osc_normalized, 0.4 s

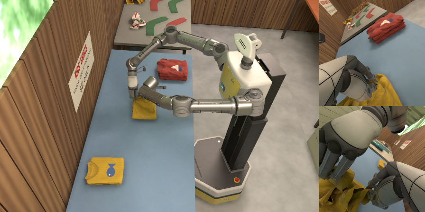R 658 -276 127, 4 22 -98, 18 96 22, 0, tips 19 54 130, 26 64 137, 5 59 135, -11 54 132. L 540 -254 124, 0 10 -99, 12 99 10, 0, tips 20 -55 129, 26 -64 136, 5 -57 133, -12 -56 131. Base. Camera 877 1109 1590, -19 -64 -74, -97 23 4

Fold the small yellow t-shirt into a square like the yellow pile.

[-0.036, -0.195, -0.262, 0.118, -0.022, 0.001, 1.00, 0.000, 0.006, -0.002, 0.000, 0.000, 0.000, 0.000, 0.000, 0.000, 0.000, 0.000, 0.000, -0.035, -0.192, -0.266, 0.052, -0.008, 0.000, 1.00, 0.000, -0.006, -0.001, -0.001, 0.006, -0.001, 0.000, 0.000, 0.000, 0.000, 0.000, 0.000, 0.000, 0.000, 0.000]
